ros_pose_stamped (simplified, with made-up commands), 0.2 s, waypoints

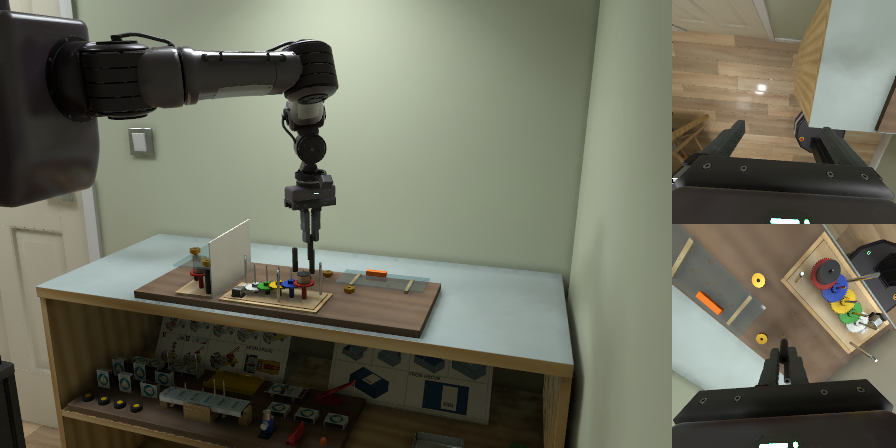R 547 -337 130, 0 1 -100, -76 65 0, 13. L 481 420 290, 0 0 -100, 0 -100 0, 110. Base. Camera -648 -799 497, 92 31 -25, 32 -95 0
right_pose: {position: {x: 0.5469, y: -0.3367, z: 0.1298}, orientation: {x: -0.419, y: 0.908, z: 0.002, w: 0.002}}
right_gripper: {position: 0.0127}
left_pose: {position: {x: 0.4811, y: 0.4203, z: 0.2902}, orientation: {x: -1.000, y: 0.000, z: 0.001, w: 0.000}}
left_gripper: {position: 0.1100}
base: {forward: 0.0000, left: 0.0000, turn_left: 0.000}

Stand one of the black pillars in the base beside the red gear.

right_pose: {position: {x: 0.5201, y: -0.3529, z: 0.1673}, orientation: {x: -0.419, y: 0.908, z: 0.003, w: -0.001}}
right_gripper: {position: 0.0000}
left_pose: {position: {x: 0.4806, y: 0.4208, z: 0.2898}, orientation: {x: -1.000, y: 0.000, z: 0.001, w: 0.001}}
base: {forward: 0.0000, left: -0.0001, turn_left: 0.000}
